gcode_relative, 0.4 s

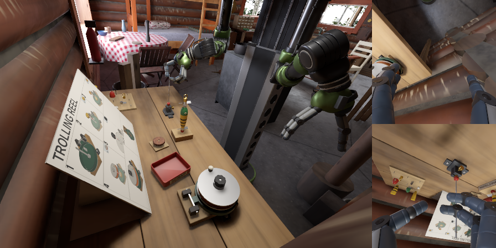R 434 -150 998, 67 1 -74, -29 93 -24, 26, tips 0 -19 130, 12 30 131, -12 17 131. L 307 471 1034, 21 17 -96, -66 75 -1, 126, tips 0 75 145, 12 -74 147, -12 -74 147. Base. Camera 826 556 1318, -48 -65 -59, -83 54 9

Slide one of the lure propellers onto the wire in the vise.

T1 G91 G1 X67.5 Y-62.2 Z-17.1 A6.3 B9.5 C-6.3 S18.5
T1 M100 (thumb) 0.0 3.8 -2.0
T1 M100 (index) 0.0 -2.1 -1.0
T1 M100 (middle) 0.0 -2.8 -1.3
